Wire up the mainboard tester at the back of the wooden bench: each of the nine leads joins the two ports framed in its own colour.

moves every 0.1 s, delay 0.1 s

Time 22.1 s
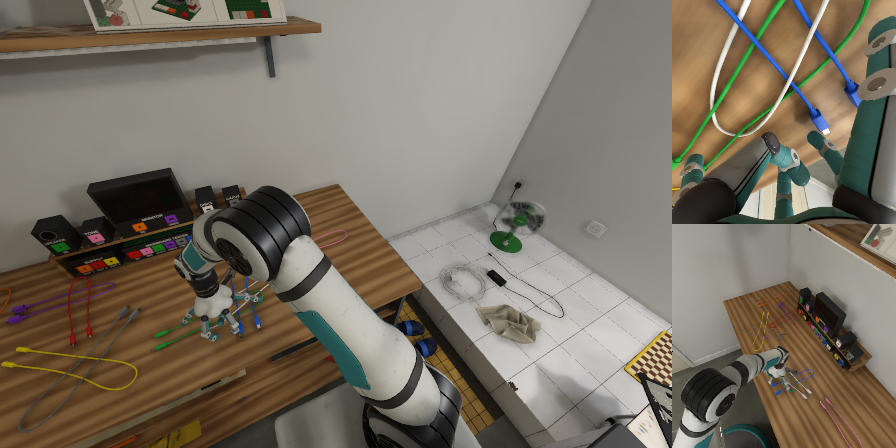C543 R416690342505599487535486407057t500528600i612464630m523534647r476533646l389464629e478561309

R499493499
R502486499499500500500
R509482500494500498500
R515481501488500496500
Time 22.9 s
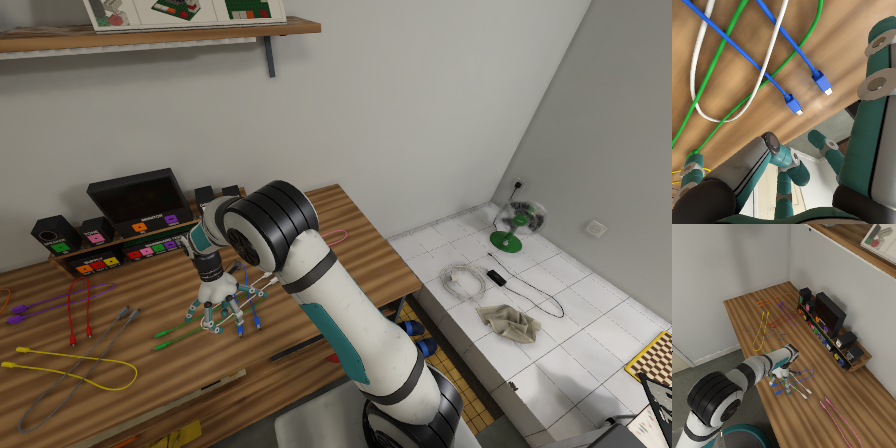C543 R423681342513593466532464413057t500528600i612464630m524533647r476533646l389464629e480561312

R502495499
R501498499
hold
hold
R498505502507502502500
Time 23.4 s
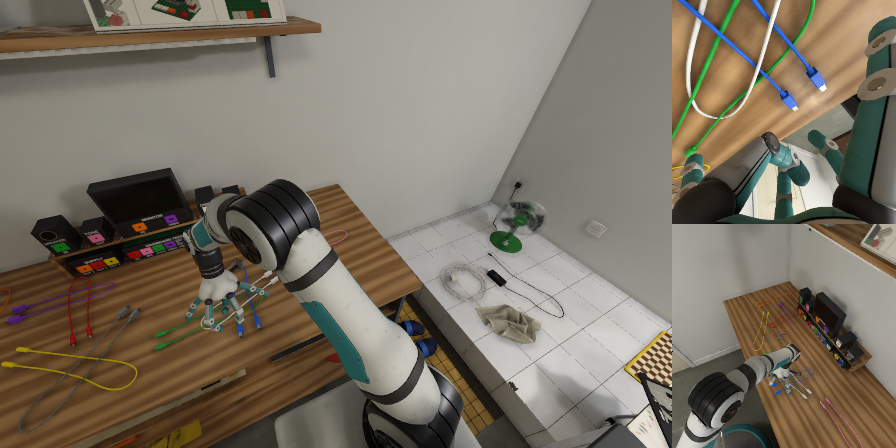C543 R423679342513593465532462413057t500528600i612464630m524533647r476533646l389464629e480561313

R495511504513503505500
R493513505516503506500
R493513505515503505500
R496513503509502503500
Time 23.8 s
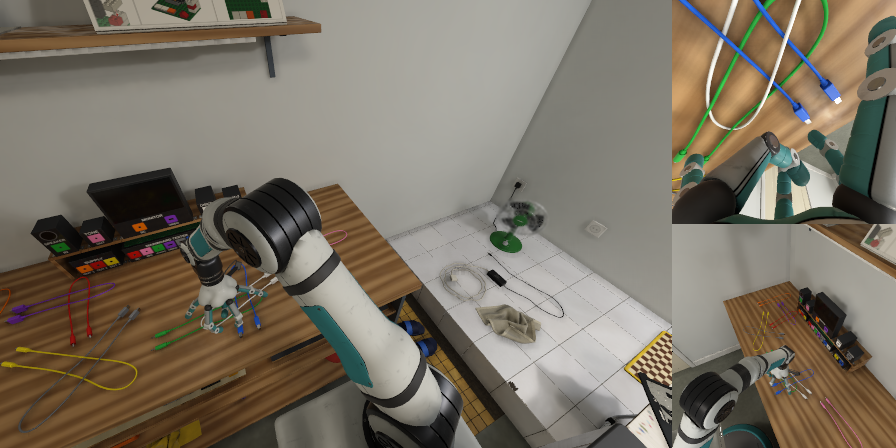C543 R421684344507597479531478408057t500528600i612464630m524533647r476533646l389464629e481559310

R500511501
R502508500501500501500
R502505499
R501503499
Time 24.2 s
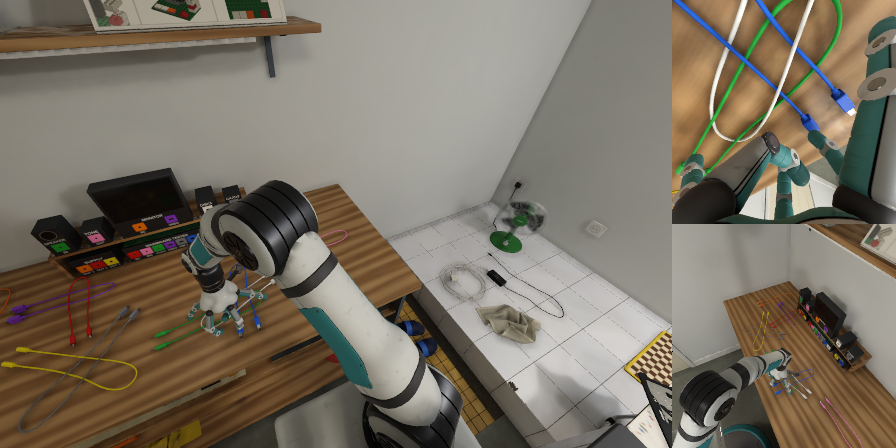C543 R420689345504599487530486406057t500528600i612464630m524533647r476533646l389464629e480559309

R501502500
hold
Rm500500501
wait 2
R500500499m500500502
R498500499
